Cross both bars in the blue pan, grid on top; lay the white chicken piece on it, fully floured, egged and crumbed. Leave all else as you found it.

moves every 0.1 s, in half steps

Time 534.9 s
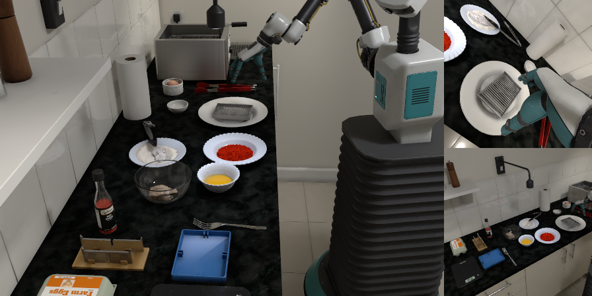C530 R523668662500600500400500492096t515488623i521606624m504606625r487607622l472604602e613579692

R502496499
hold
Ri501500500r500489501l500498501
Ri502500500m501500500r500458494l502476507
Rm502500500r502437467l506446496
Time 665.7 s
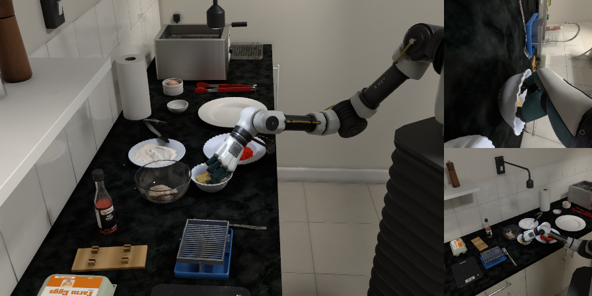C530 R488699542429571506492501400010t514527625i516560626m506544568r490542561l478541555e598672582

hold
hold
hold
hold
hold
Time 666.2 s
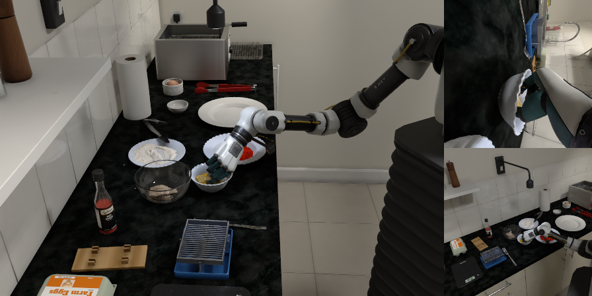C530 R488699542429571506492501400010t514527625i516560626m506544568r490542561l478541555e598672582

hold
hold
hold
hold
hold
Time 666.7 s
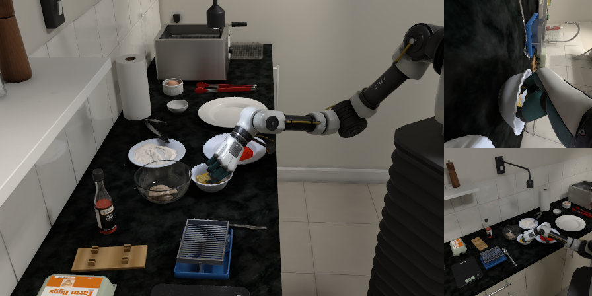C530 R488699542429571506492501400010t514527625i516560626m506544568r490542561l478541555e598672582

hold
hold
hold
hold
hold
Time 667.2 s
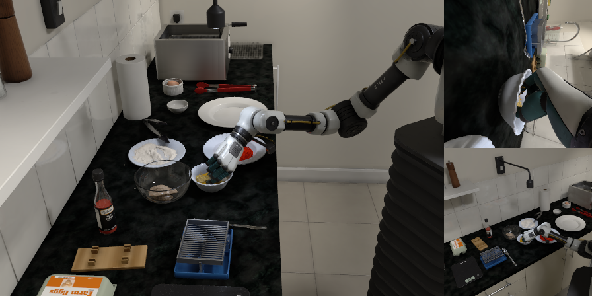C530 R488699542429571506492501400010t514527625i516560626m506544568r490542561l478541555e598672582

hold
hold
hold
hold
hold
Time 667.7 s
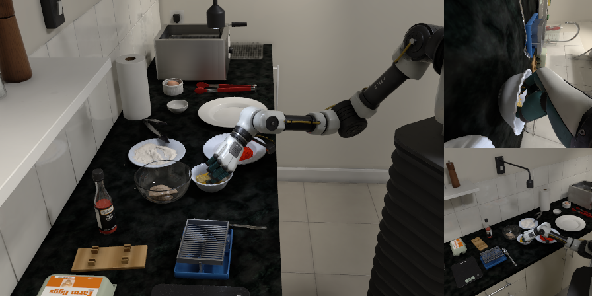C530 R488699542429571506492501400010t514527625i516560626m506544568r490542561l478541555e598672582

hold
hold
hold
hold
hold
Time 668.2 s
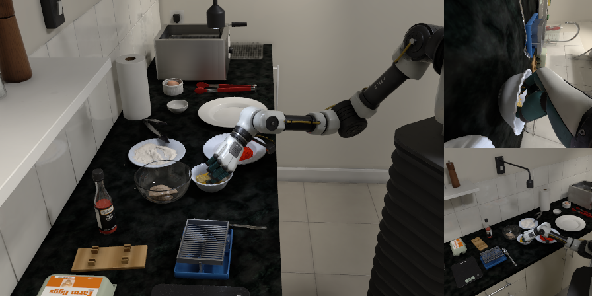C530 R488699542429571506492501400010t514527625i516560626m506544568r490542561l478541555e598672582

hold
hold
hold
hold
hold
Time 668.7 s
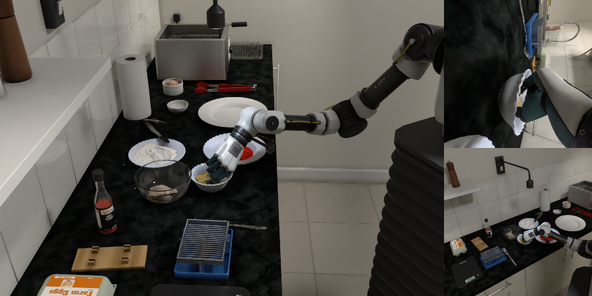C530 R488699542429571506492501400010t514527625i516560626m506544568r490542561l478541555e598672582

hold
hold
hold
hold
hold
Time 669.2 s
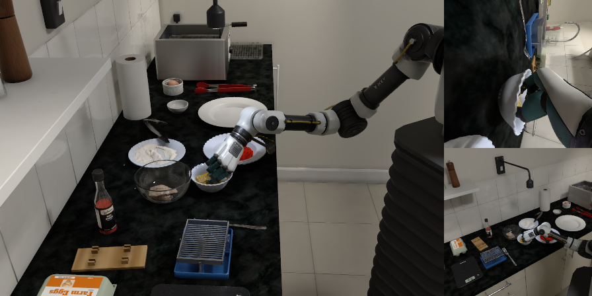C530 R488699542429571506492501400010t514527625i516560626m506544568r490542561l478541555e598672582

hold
hold
hold
hold
hold
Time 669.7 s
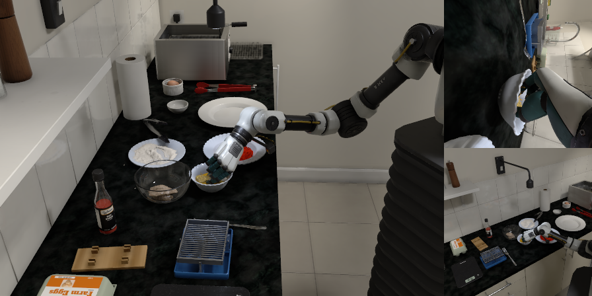C530 R488699542429571506492501400010t514527625i516560626m506544568r490542561l478541555e598672582

hold
hold
hold
hold
hold
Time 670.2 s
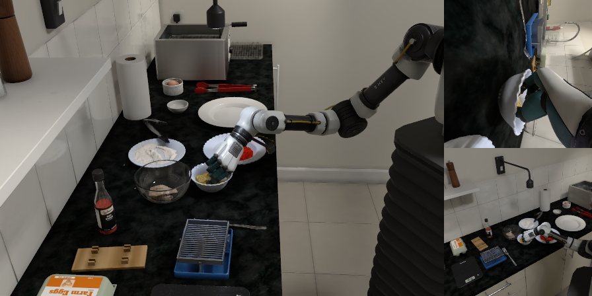C530 R488699542429571506492501400010t514527625i516560626m506544568r490542561l478541555e598672582

hold
hold
hold
hold
hold
